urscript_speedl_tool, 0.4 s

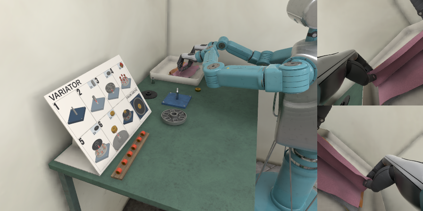R 228 494 1473, -41 89 21, -79 -46 41, 0, tips 16 33 124, 18 46 124, 5 45 125. L 134 494 1295, -41 89 21, 79 46 -42, 0, tips 14 -36 124, 18 -48 125, 4 -44 124. Base. Camera 565, 0 50 86, 100 0 0

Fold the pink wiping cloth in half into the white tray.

speedl(in_tool([-0.001, 0.067, -0.044, -0.13, 0.00, 0.02]), a=5) # right
rq_move(255) # right
set_thumb([0.000, 0.000, 0.000]) # right
set_index([0.000, 0.000, 0.000]) # right
set_middle([0.000, 0.000, 0.000]) # right
speedl(in_tool([0.000, -0.068, -0.044, 0.14, 0.00, 0.00]), a=5) # left
rq_move(254) # left
set_thumb([0.000, 0.000, 0.000]) # left
set_index([0.000, 0.000, 0.000]) # left
set_middle([0.000, 0.000, 0.000]) # left
set_base([0.000, 0.000, 0.000])
